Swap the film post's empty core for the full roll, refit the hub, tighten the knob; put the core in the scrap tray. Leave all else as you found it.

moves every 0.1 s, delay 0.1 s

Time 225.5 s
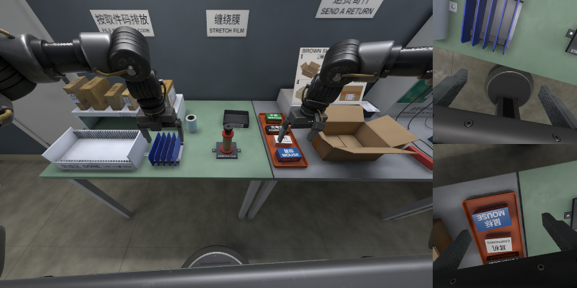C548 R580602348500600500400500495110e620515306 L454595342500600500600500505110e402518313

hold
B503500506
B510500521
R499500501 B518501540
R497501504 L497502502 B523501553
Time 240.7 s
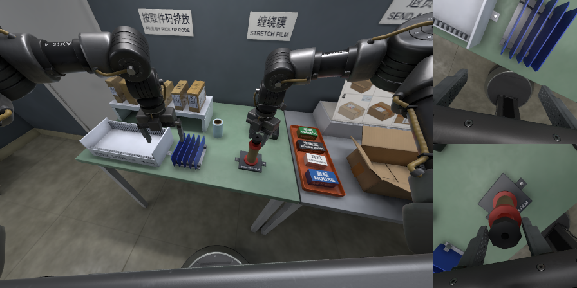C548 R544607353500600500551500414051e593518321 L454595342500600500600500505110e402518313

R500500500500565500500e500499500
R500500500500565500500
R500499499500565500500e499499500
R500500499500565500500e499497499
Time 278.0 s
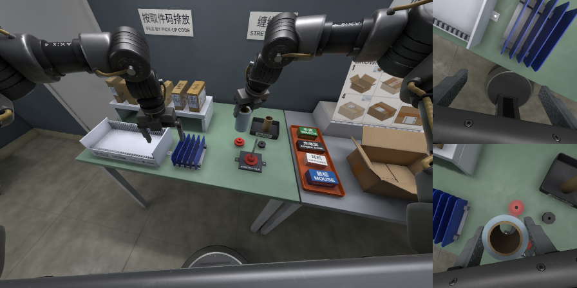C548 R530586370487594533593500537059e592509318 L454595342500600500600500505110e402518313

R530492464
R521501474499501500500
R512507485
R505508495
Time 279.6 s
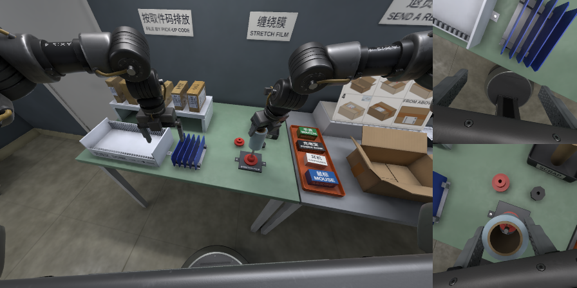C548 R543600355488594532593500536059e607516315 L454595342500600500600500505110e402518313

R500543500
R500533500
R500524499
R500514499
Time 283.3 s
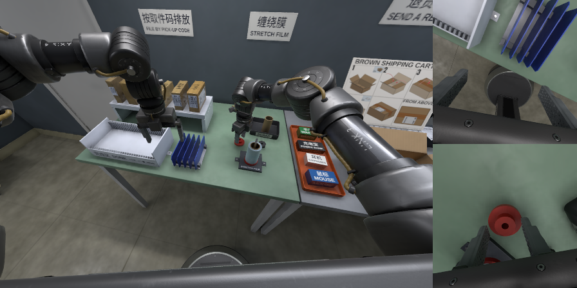C548 R533638382500600500565500576050e560544330 L454595342500600500600500505110e402518313

R501504500e501507500
hold
hold
R500500500500500500471
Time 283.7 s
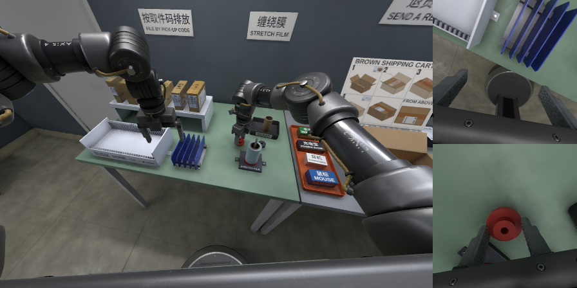C548 R533639382500600500565500576050e560545331 L454595342500600500600500505110e402518313

R500500500
hold
hold
hold
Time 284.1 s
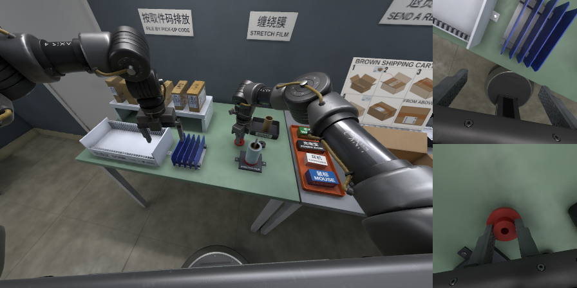C548 R533639382500600500565500576031e560545330 L454595342500600500600500505110e402518313

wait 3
R500487500500497500500
R501473499500494500500
R501458497500491500500
R502450494500489500500
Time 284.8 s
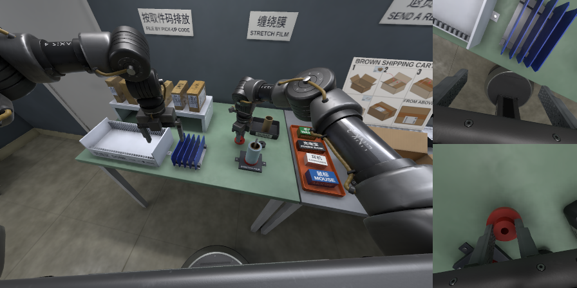C548 R533632382500600500561500579031e562538330 L454595341500600500600500505110e402518313

R503445491500488500500
R505445487499488500500
R507448481499488500500
R510452475500487500500
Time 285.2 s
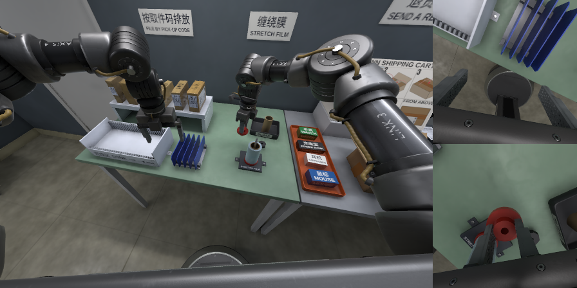C548 R534611378500600500547500588031e569521327 L454595342500600500600500505110e402518313

R512458466500487500500
R515466460499488500500
R516478456499488500500
R516490456499489500500
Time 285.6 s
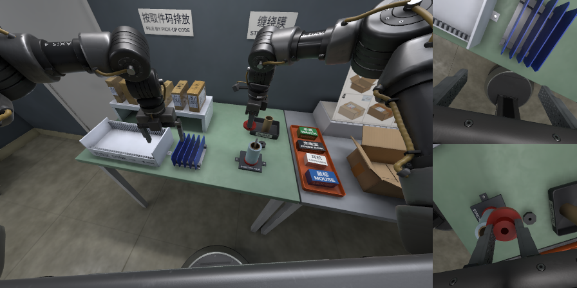C548 R539595364500600501531499595031e584508320 L454595342500600500600500505110e402518313

R512502467499492500500
R507509481499495500500
R503509493
hold
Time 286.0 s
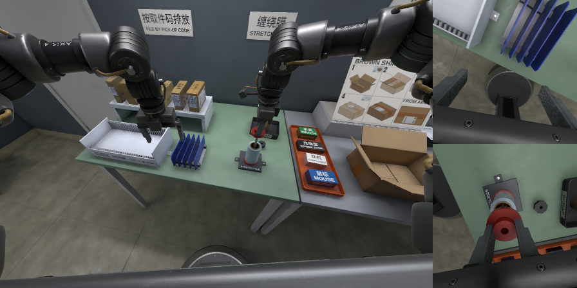C548 R543595353500600501521499598031e591507318 L454595342500600500600500505110e401518313

hold
hold
R500500499
hold
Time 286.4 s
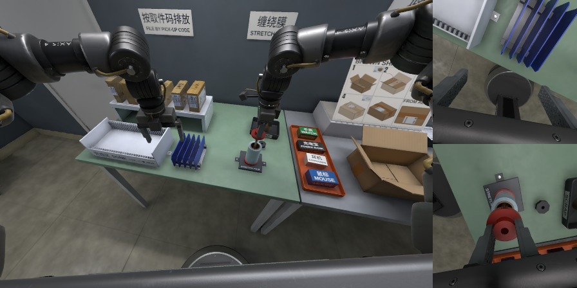C548 R544596353500600500521500598031e592508318 L454595342500600500600500505110e402518313

hold
R501501500
R501503500
R501507500
R501511500
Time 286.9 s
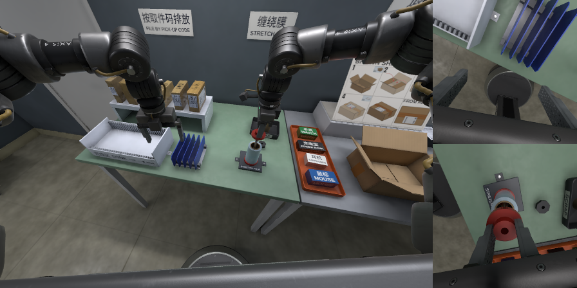C548 R544597353500600500521500598031e592508318 L454595342500600500600500505110e402518313

R500515500
R500519500
R500522500
R501523500
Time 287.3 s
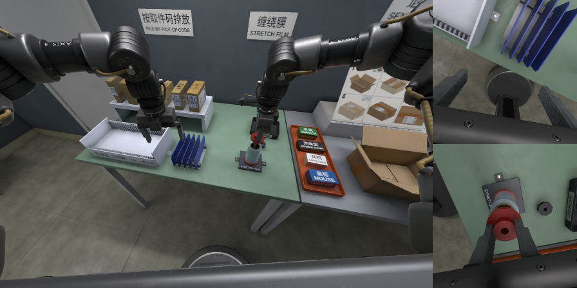C548 R544604353500600500521500598031e592513320 L454595342500600500600500505110e402518313

R501520500
R500516500
R500511500
R500506500
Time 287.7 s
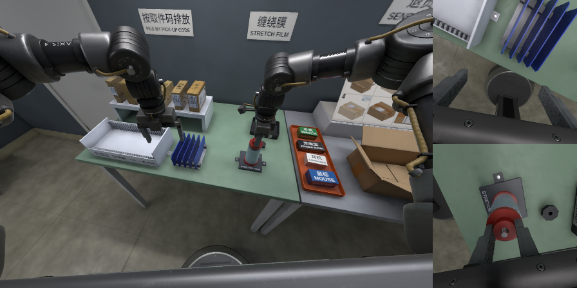C548 R544611352500600500521500598031e592518322 L454595342500600500600500505110e402518313

hold
R501501500
Re498498500
hold
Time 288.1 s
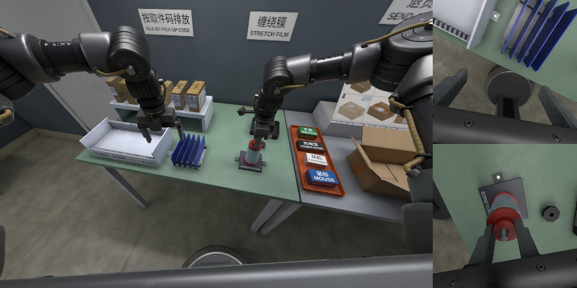C548 R544612353500600500521500598031e592518322 L454595342500600500600500505110e402518313

hold
hold
R500500500
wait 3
R500500500500500500517
hold
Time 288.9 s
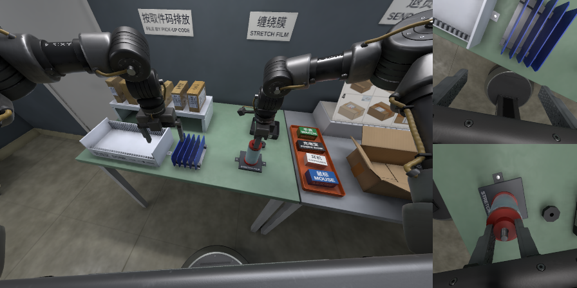C548 R544612353500600500521500598031e591517322 L454595342500600500600500505110e402518313

hold
hold
R500495500500499500512
R501483501500496500500
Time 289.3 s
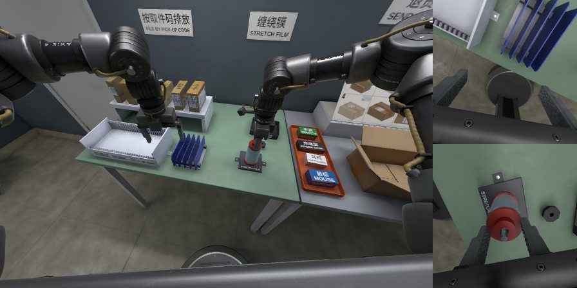C548 R544612352500600500521500598054e591517322 L454595342500600500600500505110e402518313

R505473507500492500500
R515470520500489500500
R524479533500488500500
R530497542500487500500
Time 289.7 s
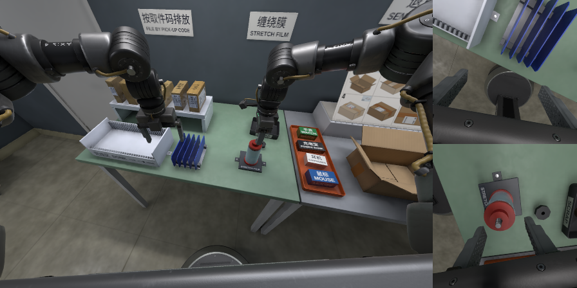C548 R547604356500600500511500599060e592512320 L454595342500600500600500505110e402518313

R530519542500486500500
R525537536500486500500e494532514
R519549528500486500500e496544516
R514556518500486499500e496548515
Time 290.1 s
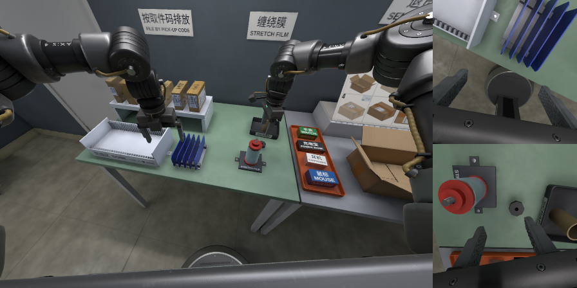C548 R559610373500600500490500600060e589522324 L454595342500600500600500505110e402518313

R509556511501486499500
R504547506501489500500
R501534502501492500500
R500517500
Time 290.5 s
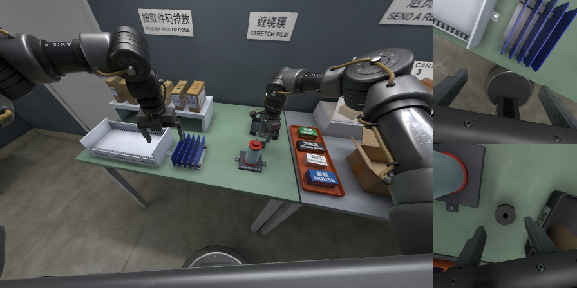C548 R562631378500600500473500596060e588536327 L454595342500600500600500505110e401518313

hold
hold
R500507499
R500516499
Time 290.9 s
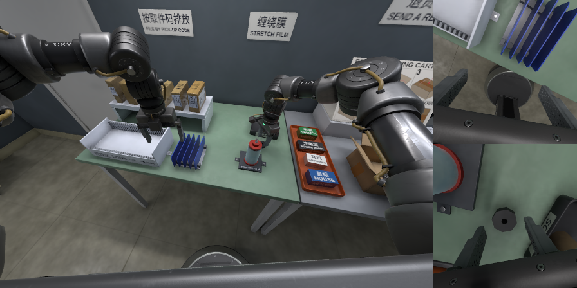C548 R562634378500600500471500596060e588537328 L454595342500600500600500505110e402518313

R500524499500501500500
R500526500
R501520500
R501511500
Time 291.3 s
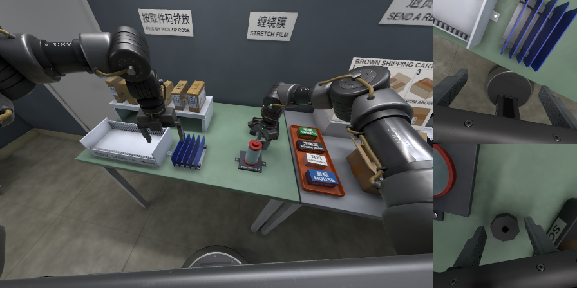C548 R562643377500600500472500596060e587544328 L454595342500600500600500505110e402518313

R500503500
R500501499
hold
R500500500500500500470
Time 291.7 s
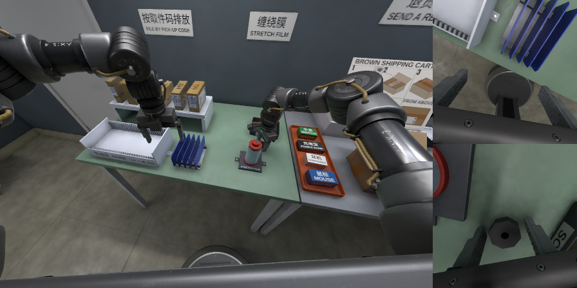C548 R562644377500600500472500596060e587544328 L454595342500600500600500505110e402518313

hold
hold
R500500499
hold
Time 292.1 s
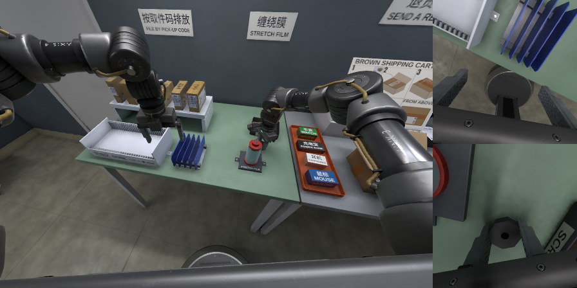C548 R562645377500600500472500596040e587544328 L454595342500600500600500505110e402518313

hold
hold
hold
R500488500500497500500
R500475499500493500500
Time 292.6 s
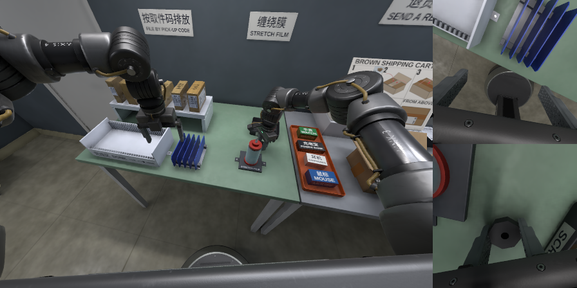C548 R562644377500600500472500596040e587544328 L454595342500600500600500505110e402518313

R498460498500488500500
R496452494500485500500
R493447490499483500500
R490448486499483500500
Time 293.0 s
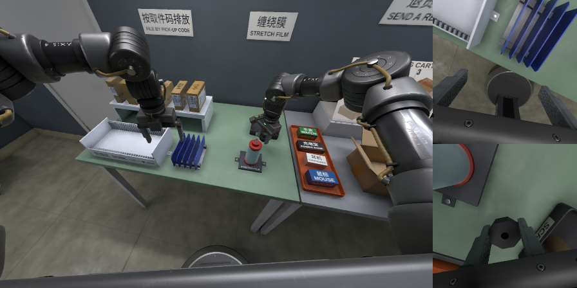C548 R561626375500600501453500588040e589529326 L454595342500600500600500505110e402518313

R486451481499484500500
R483454477500484500500
R479459472500483500500
R476465468499483500500
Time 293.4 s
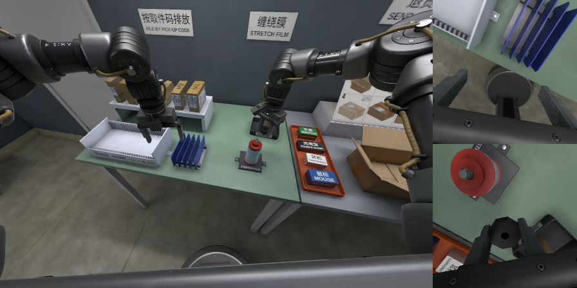C548 R554607366500600501434499575040e591514321 L454595342500600500600500505110e402518313

R474474465499484500500
R475484466499486500500
R481497475500490500500
R489508486499494500500
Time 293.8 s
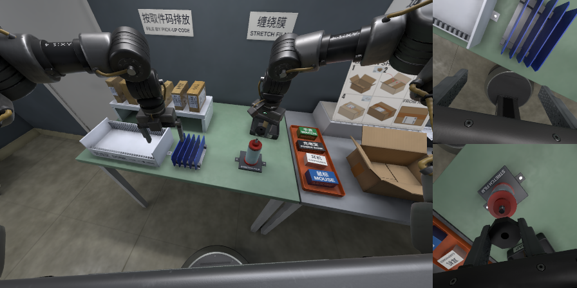C548 R545600354501600501421500561040e591507318 L454595342500600500600500505110e402518313

R496509495
hold
hold
hold
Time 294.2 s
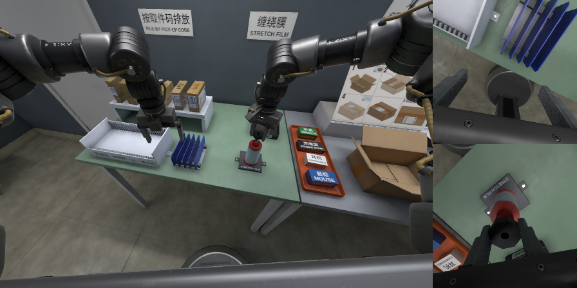C548 R544602352500600500419501559040e590509318 L454595341500600500600500505110e402518313

hold
hold
R500501500
R499502499
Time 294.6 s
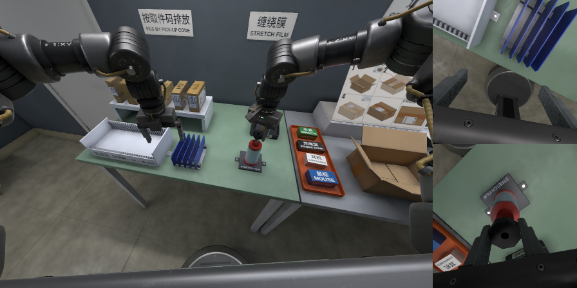C548 R544602353500600500420500559040e590509318 L454595342500600500600500505110e402518313

R499503499
R499504499
R500505500
R500505500
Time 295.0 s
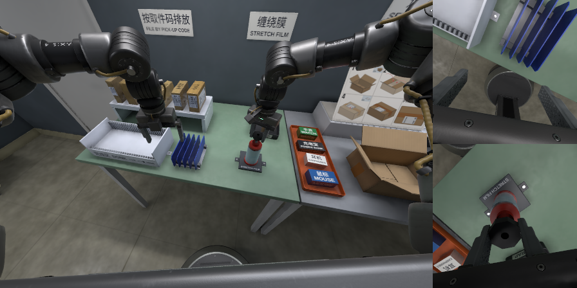C548 R544604352500600500420501559040e590509319 L454595342500600500600500505110e402518313

R500505500
R500505500
R500505500
R500505500
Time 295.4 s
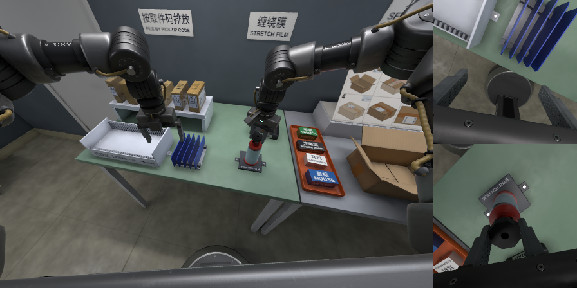C548 R544606352500600500420501559040e590511320 L454595342500600500600500505110e402518313

R500505500
R500505500
R500506500
hold
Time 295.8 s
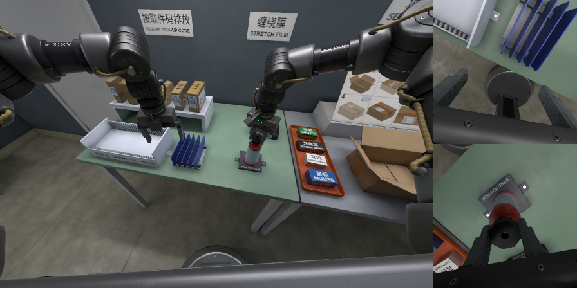C548 R544607353500600500420500559040e590512320 L454595342500600500600500505110e402518313

R500500500
hold
hold
hold
hold
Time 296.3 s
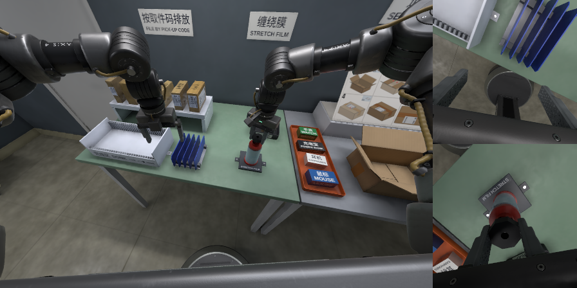C548 R544606352500600500420500559040e590511320 L454595342500600500600500505110e402518313

hold
R500501500500506500500
R500501500500516500500
R500502500500535500500
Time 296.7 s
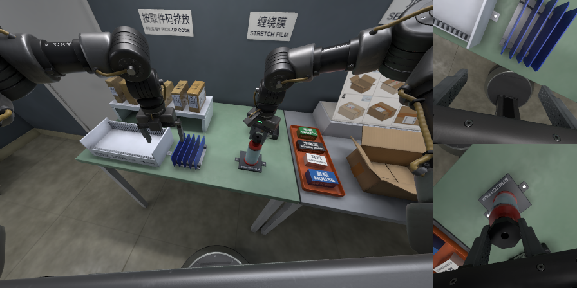C548 R544607352500600500425500566040e590512320 L454595342500600500600500505110e402518313

R500502500500551500500
R500502500500559500500
R500502500500561500500
R500502500500562500500
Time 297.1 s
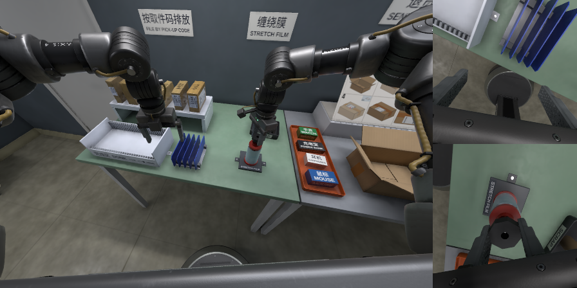C548 R544607352500600500480500598040e592515321 L454595342500600500600500505110e402518313

R500502500500562500500e503508502
R500502500500561500500e499499500
R500502500500561500500
R500502499500562499500e499499500
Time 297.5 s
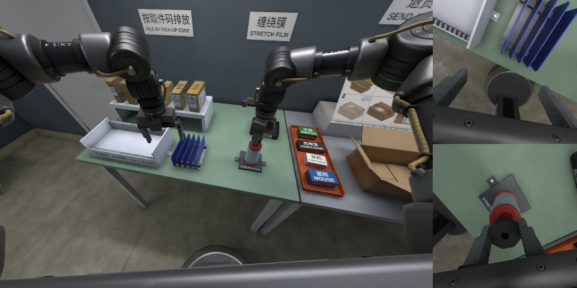C548 R544607353500600500568500574040e593517322 L454595342500600500600500505110e402518313

R500502499500563500500e499499500
R500502499500563500500
R500502499500562499500e499501501
R500502499500562500500e498499500
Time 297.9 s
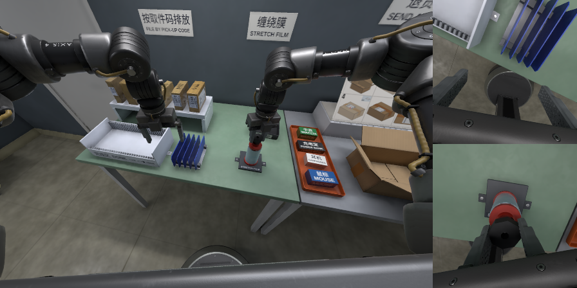C548 R544607353500600500600500508040e593518321 L454596342500600500600500505110e402518313

R500502499500562500500
R500502499500561500500e498500500
R500502499500562500500
R500502499499562500500e499504502
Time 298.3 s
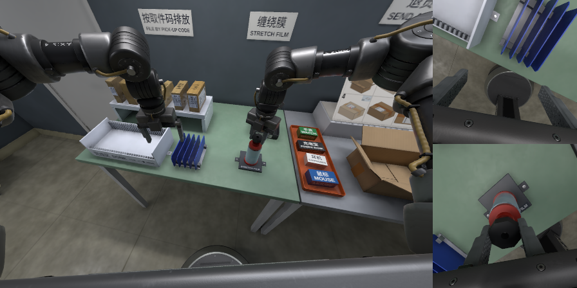C548 R544607353500600501572501431040e593517321 L454595342500600500600500505110e402518313

R499502499499562500500e498500501
R499502499500561500500e498498500
R499502499500562500500
R499502499499562500500e499500500
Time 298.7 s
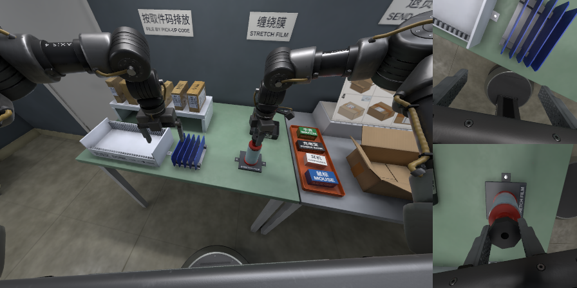C548 R544607353500600501485501401040e593518321 L454595342500600500600500505110e402518313

R499502500500562500500
R499502500500561500500e500502501
R499502500500561501500e500499500
R500502500500555500500
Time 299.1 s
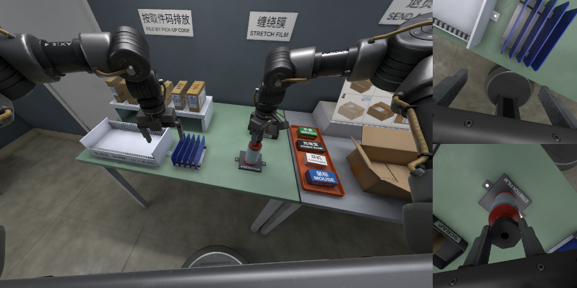C548 R544607353500600500422500437040e593518322 L454595342500600500600500505110e402518313

R500502500500545500511
R500502500500527501500
R500502500500511500500
hold
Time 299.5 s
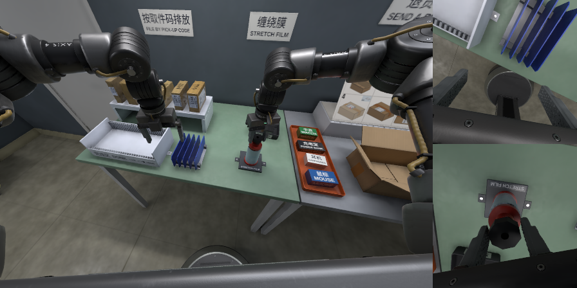C548 R544608352500600500401500484051e593519322 L454596342500600500600500505110e402518313

hold
hold
R500499500500483500500e499494498
R500499500500465500500
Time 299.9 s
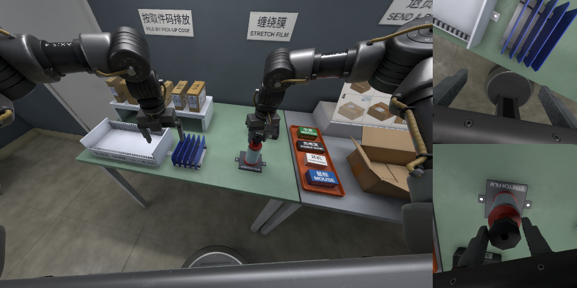C548 R544607352500600500403500477051e593518322 L454595342500600500600500505110e402518313

R500499500500449500500
R500500499500441500500e497490497
R500500499500437500500
R500500500500435500500
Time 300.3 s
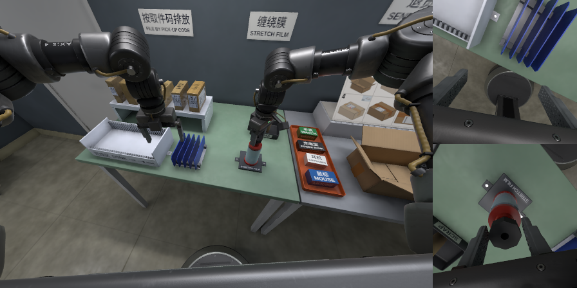C548 R544607352500600500446500416051e591514321 L454595342500600500600500505110e402518313

R500499500500435500500e494488497
R500500500500435500500
R500500500500435500500
R500500500500435500500e498497499
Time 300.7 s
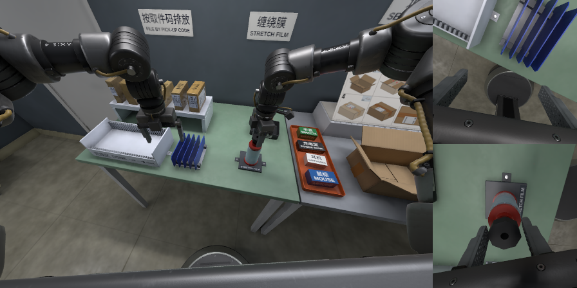C548 R544607352500600500532500405051e590511320 L454595342500600500600500505110e402518313

R500499500500435500500
R500500500500435500500e501501500
R500500500500436500500
R500500500500435500500e501502501
